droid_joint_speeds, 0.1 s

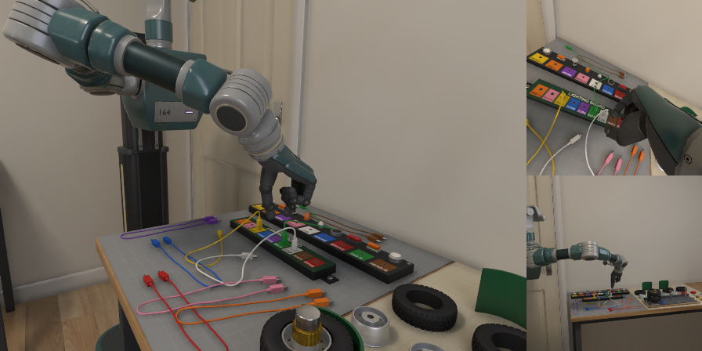R joints 100 30 -119 73 -35 52 125, 585 -39 104, -19 4 -98, 22 98 0, 7, tips 15 31 124, 15 62 126, 6 44 74, -10 40 66, -22 39 60. Torso joints 638. Base. Camera 980 -445 293, -72 66 -21, 67 74 3

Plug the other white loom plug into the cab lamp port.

[0.08, 0.19, 0.01, 0.39, -0.29, -0.18, -0.41, 0.92, 0.000, 0.000, 0.000, 0.000, 0.000, 0.000, 0.000, 0.000, 0.000, 0.000, 0.000, 0.000, 0.000, 0.000, 0.000, 0.000, 0.000, 0.000, 0.00]
